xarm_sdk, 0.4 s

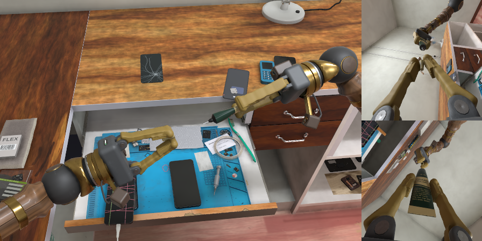R 413 25 379, -25 94 -21, -46 7 89, 28. L 370 173 349, 25 -94 21, -27 -28 -92, 9. Camera -19 187 812, 68 -7 -73, -10 -100 0
right.set_servo_cartesian([412.9, 24.9, 379.4, 103.2, 24.4, -159.4])
right.set_gripper_position(242)
left.set_servo_cartesian([370.5, 173.4, 349.1, -77.1, -19.1, -169.2])
left.set_gripper_position(75)

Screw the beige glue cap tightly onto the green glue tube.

right.set_servo_cartesian([413.1, 24.6, 379.3, 103.1, 24.4, -159.4])
right.set_gripper_position(213)
left.set_servo_cartesian([382.1, 132.9, 356.6, -72.5, -43.8, -176.7])
left.set_gripper_position(45)
